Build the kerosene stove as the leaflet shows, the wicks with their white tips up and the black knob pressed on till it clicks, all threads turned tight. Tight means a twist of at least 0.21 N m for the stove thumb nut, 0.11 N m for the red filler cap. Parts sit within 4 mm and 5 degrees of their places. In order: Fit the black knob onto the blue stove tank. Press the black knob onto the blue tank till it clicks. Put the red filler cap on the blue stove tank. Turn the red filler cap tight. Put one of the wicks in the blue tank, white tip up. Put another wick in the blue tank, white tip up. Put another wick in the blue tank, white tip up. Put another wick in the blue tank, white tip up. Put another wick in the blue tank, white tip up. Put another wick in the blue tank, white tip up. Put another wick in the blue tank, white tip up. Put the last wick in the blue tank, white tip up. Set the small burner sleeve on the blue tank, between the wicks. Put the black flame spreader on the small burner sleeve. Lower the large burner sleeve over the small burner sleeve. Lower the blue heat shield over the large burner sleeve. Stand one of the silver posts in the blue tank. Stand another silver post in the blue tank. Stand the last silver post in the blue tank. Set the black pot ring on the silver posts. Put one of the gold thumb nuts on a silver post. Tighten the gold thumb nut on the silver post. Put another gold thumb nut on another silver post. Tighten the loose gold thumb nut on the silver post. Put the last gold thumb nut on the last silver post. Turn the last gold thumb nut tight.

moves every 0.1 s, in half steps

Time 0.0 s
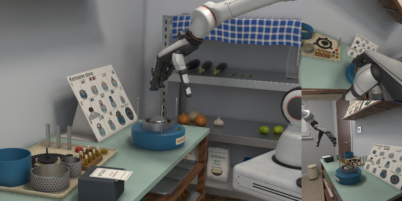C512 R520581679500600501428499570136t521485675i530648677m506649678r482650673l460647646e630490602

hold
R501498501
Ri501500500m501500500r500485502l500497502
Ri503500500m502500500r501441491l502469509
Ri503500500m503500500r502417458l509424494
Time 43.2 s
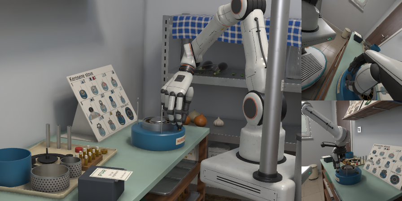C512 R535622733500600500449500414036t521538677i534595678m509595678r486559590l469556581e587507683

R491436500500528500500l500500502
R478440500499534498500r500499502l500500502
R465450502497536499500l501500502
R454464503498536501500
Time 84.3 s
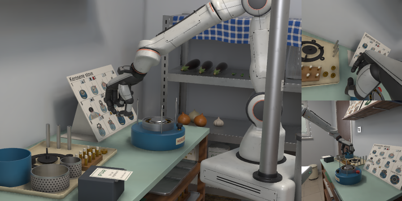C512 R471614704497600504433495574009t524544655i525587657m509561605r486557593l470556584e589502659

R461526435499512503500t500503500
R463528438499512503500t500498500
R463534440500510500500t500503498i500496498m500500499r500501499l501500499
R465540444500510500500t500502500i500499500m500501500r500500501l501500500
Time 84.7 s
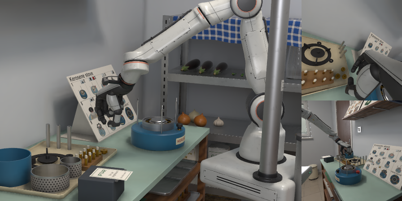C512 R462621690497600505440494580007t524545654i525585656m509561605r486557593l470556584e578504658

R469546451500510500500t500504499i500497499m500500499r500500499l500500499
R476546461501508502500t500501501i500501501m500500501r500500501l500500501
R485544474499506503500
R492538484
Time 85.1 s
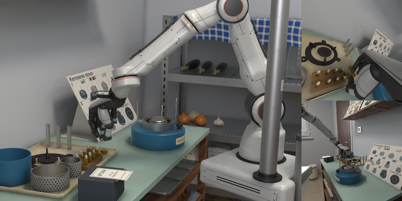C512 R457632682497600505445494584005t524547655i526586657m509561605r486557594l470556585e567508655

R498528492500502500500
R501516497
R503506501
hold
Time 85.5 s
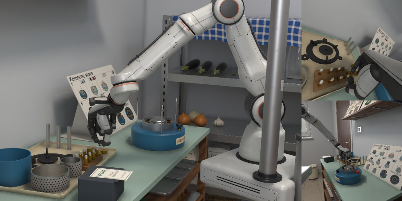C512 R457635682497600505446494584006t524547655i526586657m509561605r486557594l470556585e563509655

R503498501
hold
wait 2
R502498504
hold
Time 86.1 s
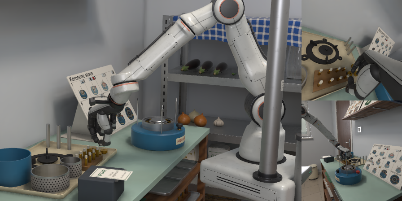C512 R457635682497600505446494584006t524547655i525586657m509561605r486557594l470556585e563509655

hold
hold
R498512501
R492526502499502503500
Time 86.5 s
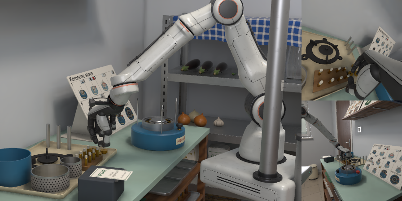C512 R456637682497600505446494584006t524547655i525586657m509561605r486557594l470556585e562510655

R494530501
R498526501
R500514500
hold
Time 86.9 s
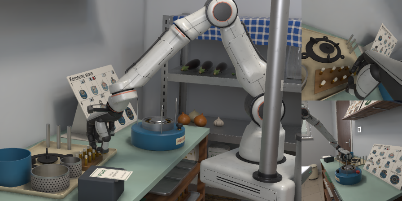C512 R455642682496600505447494584006t524547655i525586657m509561605r486557594l470556585e558512655

hold
hold
R503500501t500503500i500497500
R503502501502498499500t500505500i500495500
R503502501i500495500
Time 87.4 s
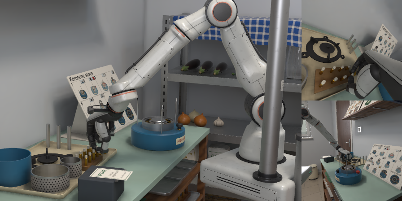C512 R455643682497600506446494584000t524550655i526583657m509561605r486557594l470556585e558512655

R502500499500500500500t500504500i501495500
Rt500503500i501495500
R503498501t500503500i501494500
Rt500501498i500498498m500500499r500500499l501500499
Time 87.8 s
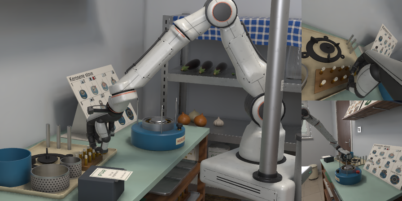C512 R455642682497600505446494584000t524552655i526579658m509561605r486557594l470556585e558512655

Rt501504497i501496497m500500496r500500496l501500496
Rt501507496i501494496m500499495
Rt501506497m500500495r500500496l501501496
Rt501507497i501493497m500500495r500500496l501501496
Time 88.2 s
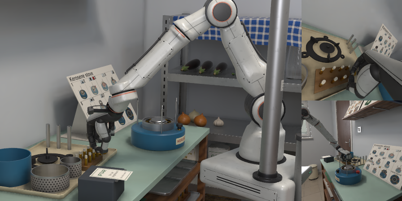C512 R455643682497600505446494584000t525553654i527578656m509561600r486557589l470556580e558512655

Rm500500496r500501496
R502494499m500500496r500501496l500501497
R502480499m500500496r500501496l500501497
R504462503m500500496r500501496l500501497
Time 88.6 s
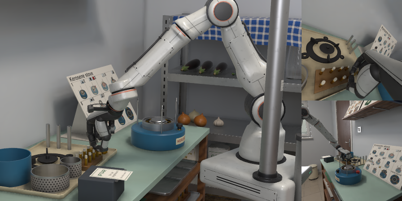C512 R455640682496600505446494584000t525553654i527578656m509561594r486558584l470558576e559511655

R515450517497498499500m500500496r500501496l500501497
R529448537496496500500
R546450557492492502500m500502498r499502498l500501498
R559450573489490501500
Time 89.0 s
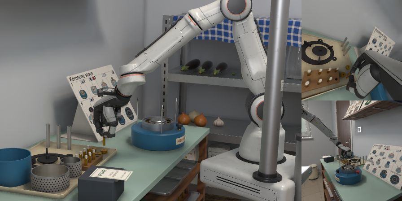C512 R463629692496600501442497582000t525553654i527578656m509563590r486559580l469559573e570506658

R562450581489490501500
R562452581491490500500m500501499r500502499
R557456574491490500500
R554460567491490500500
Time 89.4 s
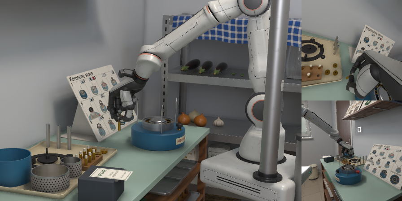C512 R475619708496600493436502577000t525553654i527578656m509564589r486561580l469559572e586503660

R550462565490490498500
R549464563492492497500
R547462564492492497500
R551460566491490500500
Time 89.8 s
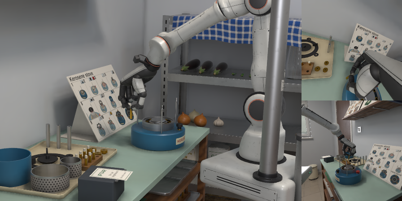C512 R486611722497599486431508572000t525553654i527578656m509564589r486561579l469559572e593502660

R552462568491488500500
R557462574490488498500
R562464581489488496500
R562474583490490498500
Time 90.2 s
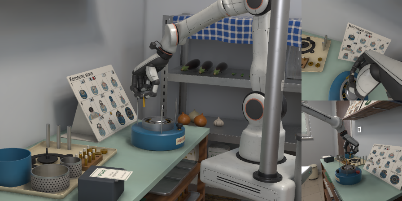C512 R499603739499598479426514565000t525553654i527578656m509564589r486561579l469559572e594502662

R562486583492490497500
R554506573494490496500
R545524560494494496500
R535542543495496498500
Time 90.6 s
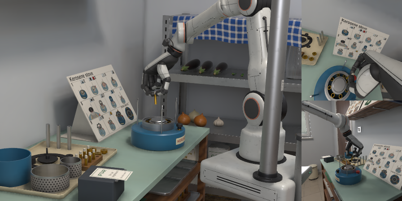C512 R510606754502596473422519560000t525553654i527578656m509564589r486561579l469559572e590503671

R523556529496494497500
R512556516496496497500
R505544506499498498500
R503524501
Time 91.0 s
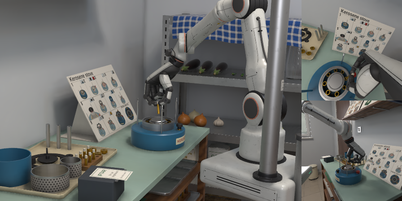C512 R513617757504595470421521557000t525553654i527578656m509564589r486561579l469559572e586506679

hold
hold
R502498499
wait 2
R501500497
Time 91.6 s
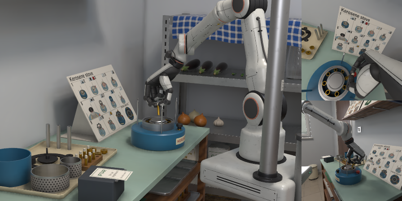C512 R513618757504596471421521557000t525553654i527578656m509564589r486561579l469559572e586506680

hold
hold
hold
R500500500498500501500
R501502502
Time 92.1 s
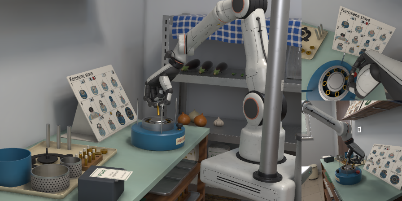C512 R512618757504595470421521557000t525553654i527578656m509564589r486561579l469559572e586506680

R501506502
R500508500
R500508500
R502506499
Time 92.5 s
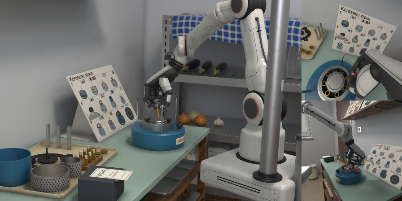C512 R512620757504595470421521557000t525553654i527578656m509564589r486561579l469559572e585506681

R502504499503500501500
R502504499505500502500t502508497
R503502496513500505500
R504500489521502507500
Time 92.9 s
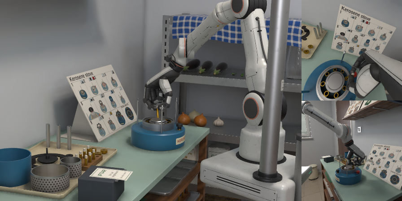C512 R512621758503597475420517558000t525553654i527578657m509564589r486561579l469559572e586506679

R504498485526502507500
R504500485528502506500
R505504487528500506500
R506506486529500508500
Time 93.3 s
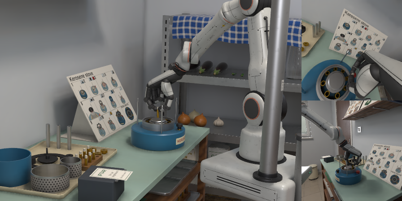C512 R512621756497600495420501560000t525553654i527578657m509564589r486561579l469559572e591503669

R505508488521502505500
R504510494
R500512500
R501512502
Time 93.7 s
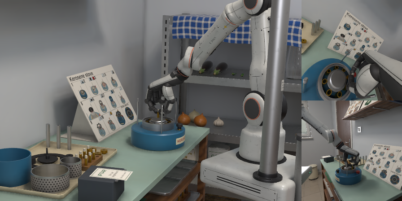C512 R513624755495600504421494561000t525553654i527578657m509564589r486561579l469559572e593502666

R503510501
R502504499
hold
hold
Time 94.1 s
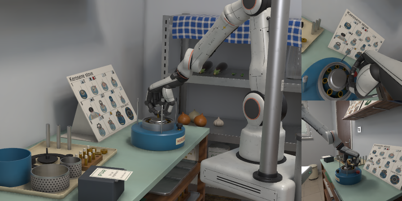C512 R513625755495600504421494561000t525553654i527578657m509564589r486561579l469559572e592502667

Rt501507497i500494497
Rt501503499i500497499
R500500500t500499500i501500500
Ri500501500
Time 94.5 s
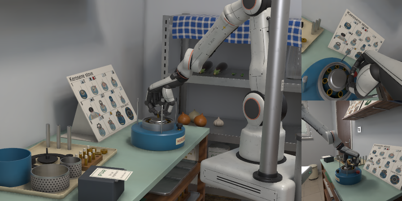C512 R513625755495600504421494561000t525552655i527579657m509564589r486561579l469559572e592502667

Rt500498500i500502500
Rt500498500i500502500
Rt500497499i500503499
Rt500496500i499506500m500498506r500500504l500500503
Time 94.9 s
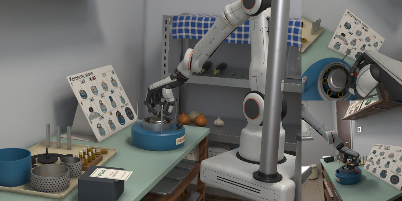C512 R513625755495600504421494561003t525549654i526582657m509564589r486561580l469559573e592502667

Ri499505500m500497510r500499506l500499505
Rm500498511r500497510l502495506
Rm500500509r500498506l501497507
Rm500502505r499500504l500500504
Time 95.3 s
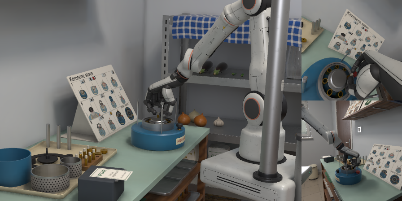C512 R513625755495600504421494561006t525546655i525586657m509561603r486558589l470555581e592502667

Rm500500503r500500503l500501504
Rm500500502
Rt499500500r500499502
Rr500499502l501499501
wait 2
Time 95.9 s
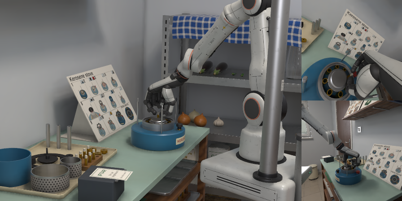C512 R513625755495600504421494561006t524546655i525586657m509562605r486557593l470555584e592502667

R502482499
R502464499
R498442496500494500500
R495432489500490500500
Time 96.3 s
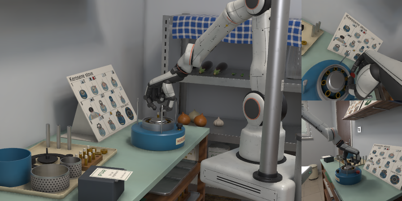C512 R512618755495600504420494559006t524546655i525586657m509562605r486557593l470555584e594502664

R483430479500488500500
R472442467497486499500
R460458455497484499500
R448470445500482500500
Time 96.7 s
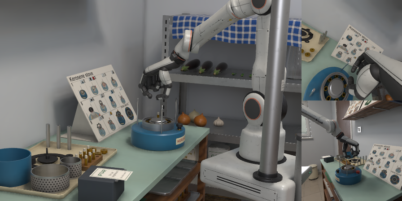C512 R507606748495600503414494551006t524546655i525586657m509562605r486557593l470555584e598501658

R438484435500480500500
R433496428498478501500
R432510427498476501500
R431518425499474503500
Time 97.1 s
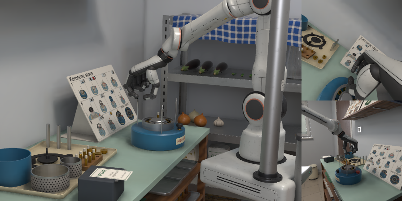C512 R492605733495600503407495536006t524546655i525586657m509562605r486557593l470555584e597502658

R432522427499474503500
R432524427497474504500
R433526428497474504500
R435526427497474504500
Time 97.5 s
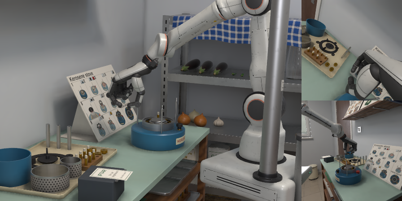C512 R477610717495600502402495517006t524546655i525586657m509562605r486557593l470555584e590502662

R432526427497476504500
R433526428499476503500
R433530428499476503500
R433534428497476504500
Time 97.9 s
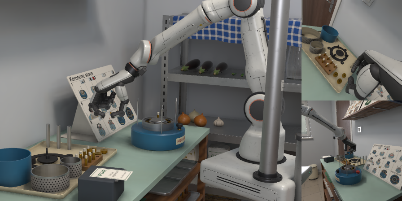C512 R462617701495600501400495498006t524546655i525586657m509562605r486557593l470555584e580504666

R438540433497478504500
R442548437497480504500
R456554453497484504500
R471554468499488503500
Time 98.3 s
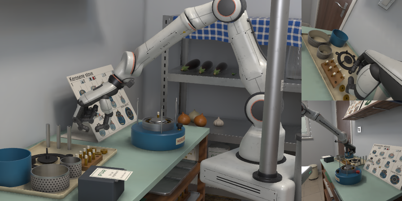C512 R449627687495600499402495483006t524546655i525586657m509562605r486557593l470555584e566509668

R484546481500492504500
R495532494498494505500
R500516500
hold
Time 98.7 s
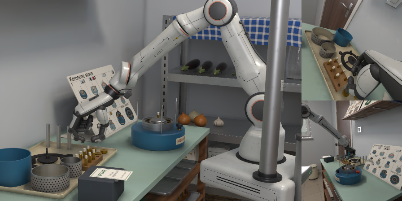C512 R446635685494600499403494478006t524546655i525586657m509562605r486557593l470555584e561512670

hold
R503496501500500500500
R503498501
hold
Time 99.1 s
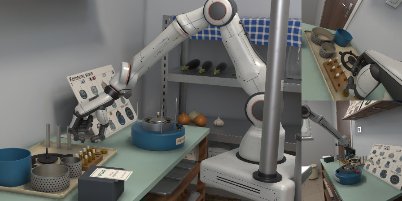C512 R446635685494600499403494478006t524546655i525586657m509562605r486557593l470555584e561512670

hold
hold
R504496500
hold
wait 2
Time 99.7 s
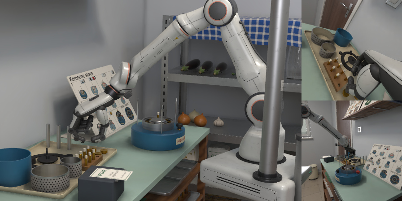C512 R447635685494600499403494478006t524546655i525586657m509562605r486557593l470555584e561512670

R504512503
R502528504
R502534504
R503526501
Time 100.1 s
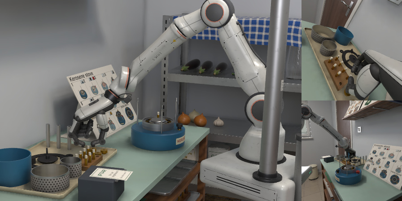C512 R447640685494600498403494478006t524546655i525586657m509562605r486557593l470555584e558513671

R503512501
R502502499
hold
hold
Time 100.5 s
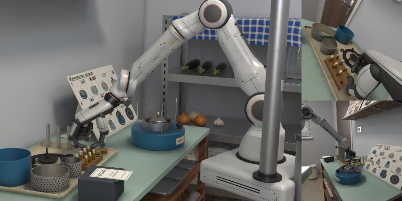C512 R447642685494600499403494478006t524546655i525586657m509562605r486557593l470555584e557514671

R504500500t500503500i500497500
R504502500t500505500i500495500
Rt500505500i500495500
Rt500504500i500494500
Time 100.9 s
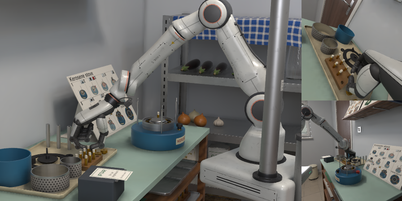C512 R447643685494600499403494478000t524551655i526582657m509562605r486557593l470555584e557514671

Rt500503500i501494500
Rt500503500i501494500
Rt501501499i501498498
Rt501503497i501496496m500500497r500500497l500501497
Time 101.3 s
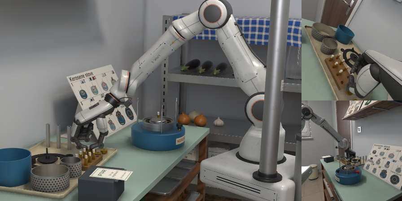C512 R447643685494600499403494478000t524552655i526579657m509562605r486557593l470555584e557514671

Rt501506496i501494495m500499495r500500496l501500496
Rr500500496l501501496
Rt501507497i501494497m500500495r500500496l501501496
Rm500500495r500500496
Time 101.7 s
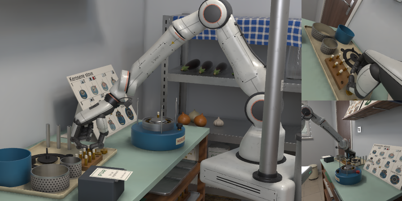C512 R447643685494600499403494478000t524553654i526578656m509561598r486557588l470557579e557514671

R503494501r500501496l501501497
R503480501m500500496r500501496l500501497
R504466503m500500496r500501496l500501497
R513458509499500498500
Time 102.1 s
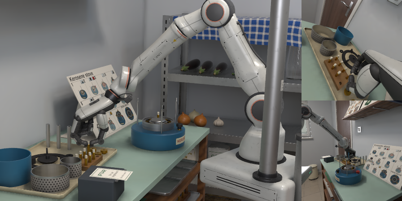C512 R447638686494600498403494478000t524553654i526578656m510561593r486558583l470558575e559513671

R530458521498498496500m500501497r499501497l500501497
R552460537496496493500
R568464551496494491500m500502498r499502498l500501498
R575468557494492487500
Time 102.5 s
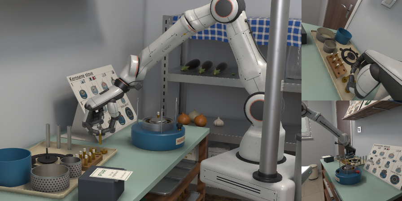C512 R459630694499600496403498475000t524553654i526578656m509563590r486560580l469559572e567509671

R579472559495492485500
R579472561495492485500
R579472561495492485500
R579472561495492485500
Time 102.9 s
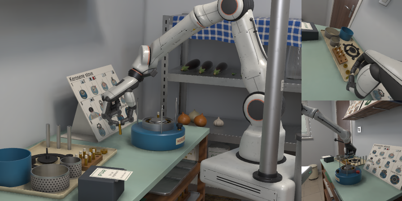C512 R477624707508599492405505469000t524553654i526578656m509563590r486560580l469559572e574507674

R582472562494490483500
R581470560496492482500
R579472561496492482500
R579472561496492484500
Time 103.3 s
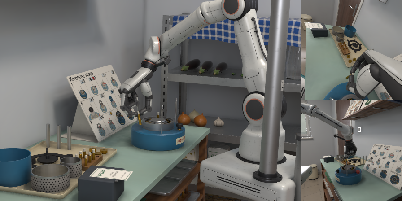C512 R495617721519598490408514464000t524553654i526578656m509563590r486560580l469559572e578507677

R577476560496494484500
R568482551497494486500
R556494541497496490500
R535508525499498494500
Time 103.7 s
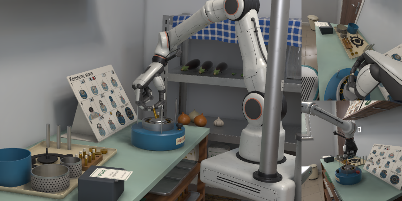C512 R508615731525596489410519461000t524553654i526578656m509563590r486560580l469559572e580508681

R517518512499498494500
R505514502
hold
hold
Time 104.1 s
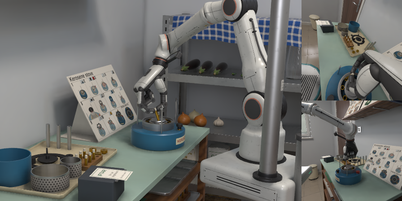C512 R510617732528595488411521460000t524553654i526578656m509563590r486560580l469559572e578508683

hold
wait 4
R502502499
R503506501
R503508501
